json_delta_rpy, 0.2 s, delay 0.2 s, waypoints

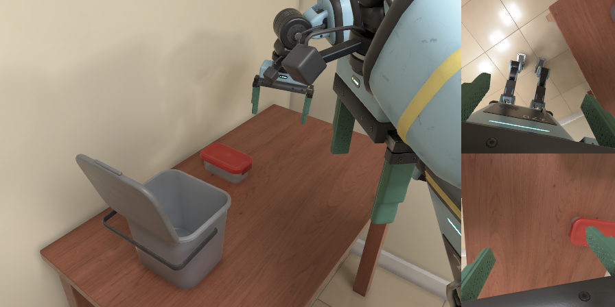R 325 -529 1080, 5 -5 -100, 92 -39 7, 110. L 365 -5 1284, 0 0 -100, 0 -100 0, 110. Camera 542 322 1538, -10 -83 -55, -99 11 1

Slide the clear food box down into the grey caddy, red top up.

{"right": {"position": {"x": 40.7, "y": -95.7, "z": -86.4}, "rotation": {"roll": 4.7, "pitch": -4.4, "yaw": -62.4}}, "left": {"position": {"x": 0.2, "y": 0.0, "z": -0.2}}}
